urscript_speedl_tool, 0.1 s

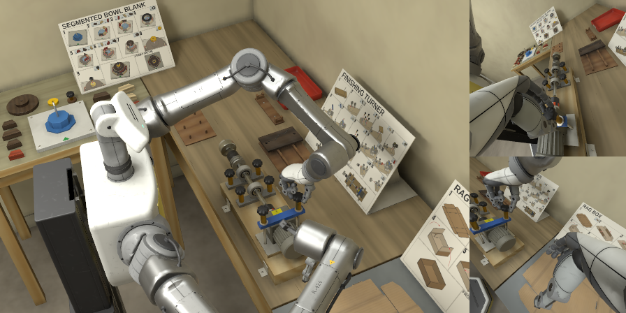R 104 1245 968, -24 97 6, 75 14 65, 89, tips 10 -2 134, 25 104 136, 6 104 135, -12 104 131. L 72 1281 1249, 0 100 -1, 75 0 -66, 23, tips 15 -30 134, 26 -69 136, 6 -69 135, -11 -45 62. Base. Camera 1492, -6 66 74, 100 9 0

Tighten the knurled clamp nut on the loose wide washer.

speedl(in_tool([0.000, 0.000, 0.000, 0.00, 0.00, 0.00]), a=5) # right
rq_move(36) # right
set_thumb([0.000, 0.000, 0.000]) # right
set_index([0.000, 0.000, 0.000]) # right
set_middle([0.000, 0.000, 0.000]) # right
set_ring([0.000, 0.000, 0.000]) # right
speedl(in_tool([0.000, 0.000, 0.000, -0.07, -0.02, 1.94]), a=5) # left
rq_move(236) # left
set_thumb([0.000, 0.000, 0.000]) # left
set_index([0.000, 0.000, 0.000]) # left
set_middle([0.000, 0.000, 0.000]) # left
set_ring([0.000, 0.000, 0.000]) # left
set_base([0.000, 0.000, 0.00])
